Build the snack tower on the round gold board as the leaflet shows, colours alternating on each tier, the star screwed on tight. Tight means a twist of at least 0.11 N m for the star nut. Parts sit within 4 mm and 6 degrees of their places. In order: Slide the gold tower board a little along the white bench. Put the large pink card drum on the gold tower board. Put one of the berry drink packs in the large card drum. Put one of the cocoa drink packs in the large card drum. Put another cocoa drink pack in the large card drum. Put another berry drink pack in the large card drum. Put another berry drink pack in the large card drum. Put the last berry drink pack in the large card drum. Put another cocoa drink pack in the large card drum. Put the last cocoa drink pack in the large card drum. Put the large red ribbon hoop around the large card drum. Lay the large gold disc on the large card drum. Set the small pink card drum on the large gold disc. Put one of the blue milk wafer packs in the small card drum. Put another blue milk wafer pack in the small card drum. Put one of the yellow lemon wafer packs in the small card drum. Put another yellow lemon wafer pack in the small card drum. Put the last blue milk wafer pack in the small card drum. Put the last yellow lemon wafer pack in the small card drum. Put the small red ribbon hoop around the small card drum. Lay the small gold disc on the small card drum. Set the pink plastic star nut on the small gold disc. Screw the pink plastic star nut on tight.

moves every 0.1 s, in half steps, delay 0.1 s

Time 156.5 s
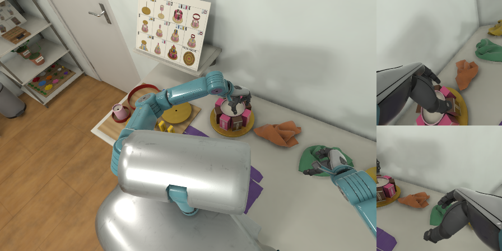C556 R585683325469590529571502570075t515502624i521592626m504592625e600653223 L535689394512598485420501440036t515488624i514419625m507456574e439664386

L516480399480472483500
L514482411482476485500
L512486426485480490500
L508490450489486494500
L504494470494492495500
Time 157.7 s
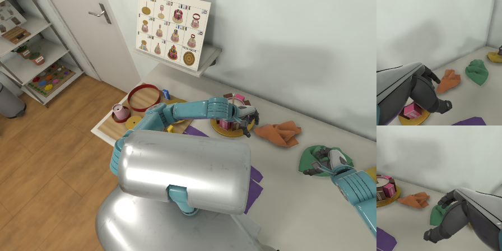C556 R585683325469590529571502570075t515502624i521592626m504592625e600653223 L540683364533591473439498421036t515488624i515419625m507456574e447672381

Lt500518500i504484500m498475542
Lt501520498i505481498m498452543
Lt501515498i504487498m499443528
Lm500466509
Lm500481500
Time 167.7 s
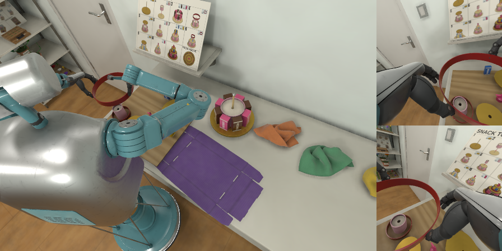C556 R406682437459591504513502599072t511504624i519593625m504589625e487661383 L357682440542591498501498400076t515499625i521408625m504409625e275670392

Rt505503500i502494500m500502500
Rt505501500i502495500 Lt502497500i500502500m500501500
Rt505501501i502496501m500502500 Lt500492500i500504500m500502500
Rt505500501i502497501 Lt500487500i500508500m500504500 B500499499
Rm500501500 B500496493
Rt505500500m500501500 L507500498500502500500t503493500i501506500m500501500 B499490482
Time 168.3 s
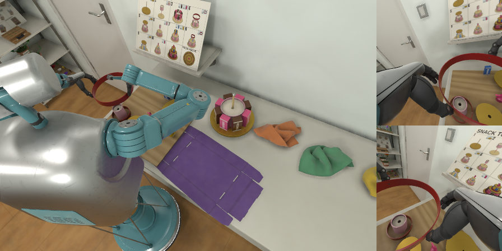C556 R406682437459591504514502599073t510503624i519593625m504590625e487661383 L357682440542591498501498400072t512496624i520408625m504411625e275670392

R497500497i502498500 Lt504496500i501504500m500499500 B498482470
Rt504502500i502497500 L511498496t504498500i501503500m500498500 B498475458
Lt504499501 B497469448
Rt504501500i502498500 Lt504500501i501502501m500498501 B496464440
B496460433
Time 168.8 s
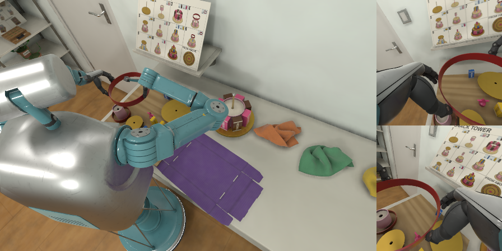C556 R427682431459591508524502597074t511503624i519593625m504591625e505661366 L379682440541591493490498401071t511495624i520408625m504411625e296670403

Rt504501501 Lt504500500m500499500 B495458429
B495457427
Rt504501501 B495457427
Ri502499501 Lt504500500i502501500 B495459429
B495461433
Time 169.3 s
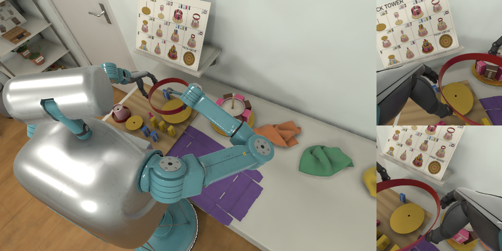C556 R482682405463591520552502586075t511502624i519592625m504591625e535661323 L438682427537591482461497408074t511497624i519408625m504409625e344670416

Rm500501500 B496465439
Lm500499500 B497470448
Rt504502500i502497500m501500500 B498475458
Rt504504500i502496500m500499500 B498482469
B499489482
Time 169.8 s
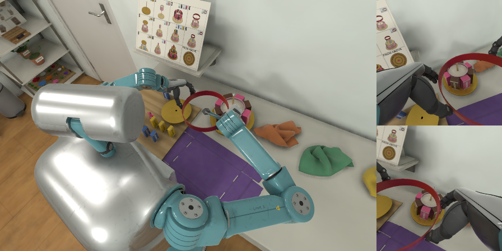C556 R515682375469591528569502572075t511502624i519593625m504591625e549661283 L478682406532591474442498419074t511497624i519408625m504409625e383670416

Rt504503501i502497501 B500496493
Rt504502501
Ri502498500
Rt504501500i502498500m500501500
hold
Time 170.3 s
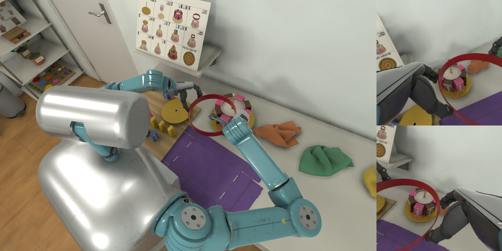C556 R519682370470591529572502570074t511503624i519593625m504591625e550661277 L483682403532591473439498421074t511497624i519408625m504408625e389670416

Rt504500500
hold
hold
R495502503e495512506 L502502494
R495512503e481552513 L502512494e511538486
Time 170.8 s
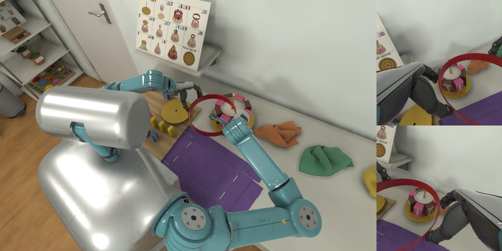C556 R520682370470591529572502570075t511502624i519593625m504591625e550661277 L483682403532591473439498421074t511497624i519408625m504408625e389670416

R495524503e468590520 L504522495e522570474
R495526503e458602525 L504526495e526576472
R493514502e457584527 L504514493e525558474
Re469548519 Le518534478
hold
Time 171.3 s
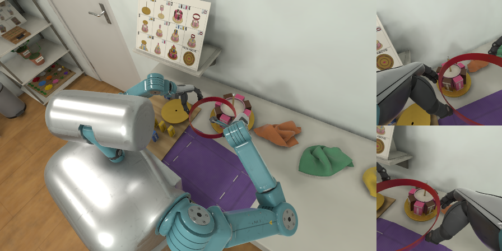C556 R520687370469591529572502570075t511502624i519593625m504591625e542680281 L483686403532591473439497421074t511497624i519408625m504408625e393683411

L502500494
hold
hold
R504500514 L513500506
R519498531 L526498525
R535496552499498502500 L542496543
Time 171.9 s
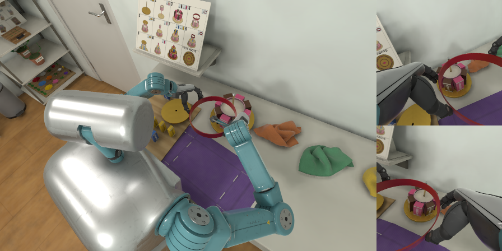C556 R521686372470591529572502570075t511502624i519592625m504591625e541682282 L484686404532591473439497421074t511497624i519408625m504408625e395684410

R545494568 L552494559498500499500
R551494576 L559494567
R554494579 L562494569
R554494579 L565494569
R554494579502498501500 L563492571498500499500
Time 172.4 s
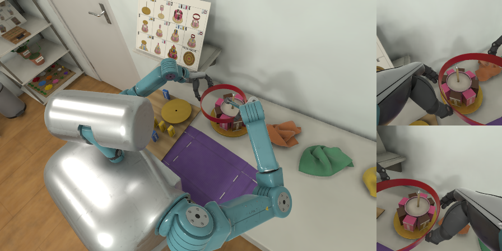C556 R535685389469591527571504570075t511502624i520592625m504591625e541677293 L498685422531591472439496421074t512497624i519408625m504408625e404680412

R554496579 L562496569
R552504575501498498500 L560504565
R535530555 L545532545501500498500
R513562529 L523562519
R498582512 L507584504
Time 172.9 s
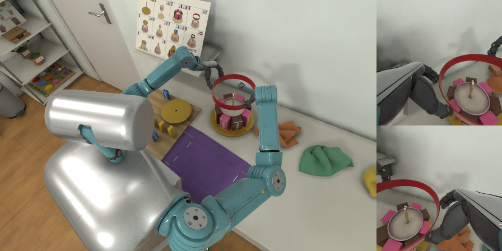C556 R548689406468591526571504571076t511501624i520593625m504592625e538669307 L511689438531591471440495420076t512498624i520407625m504408625e417673413

R496588505 L504588498
R495584503 L504582495
R495576503 L504574495
R495554503 L504554495
R493532505 L504534495
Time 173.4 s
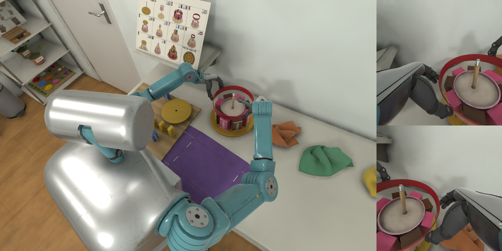C556 R548710406469591527571504571076t512501624i520593625m504592625e534678305 L511710438531591472440496420076t512498624i520407625m504408625e414681408

R493514505 L504516495
hold
R495500503
hold
R495500503
Re503496500
hold
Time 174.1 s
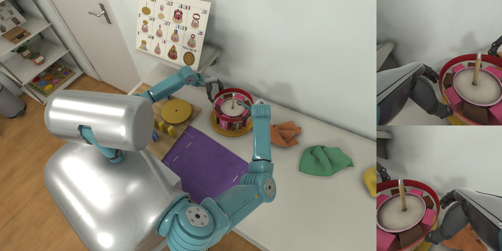C556 R548713406469591527571503571076t511501624i520593625m504592625e533679305 L511713439531591472440496420076t512498624i520407625m504408625e414683407

hold
R495508503 L504508495501500498500
R496516505 L505516497
R495526506503500500500 L505526497
R495534506 L505532497
